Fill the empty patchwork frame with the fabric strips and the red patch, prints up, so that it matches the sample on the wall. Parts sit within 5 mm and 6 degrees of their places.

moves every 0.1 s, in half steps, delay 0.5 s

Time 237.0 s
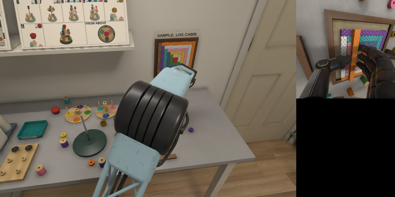C539 R512662408466594496407465489020t500507664i530551678m500551678r470550678e498558308

R500490498t500502499
R500478498502500502500
R500464500
R500456500500500500500
R498452500
R500458500
R500476500
hold
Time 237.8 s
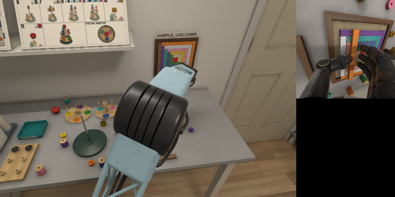C539 R512658408465594497407465488019t500509663i530551678m500551678r470550678e498557307

hold
hold
R490496503501500490500t500481507i500531500m500498500r500531500
R479494509503498478500t500450506i500574478m500495498r500574479
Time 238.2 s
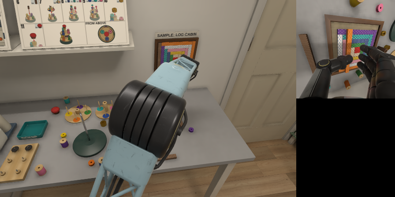C539 R512650408465594497407465488019t500509663i530551678m500551678r470550678e496556305

R467498512504498466500t500455498m500492493
R465508512504498462500t500472489m500490488
R472522508504498470500t500493489m500490485
R484528505503500482500t500501494i500503498m500490489
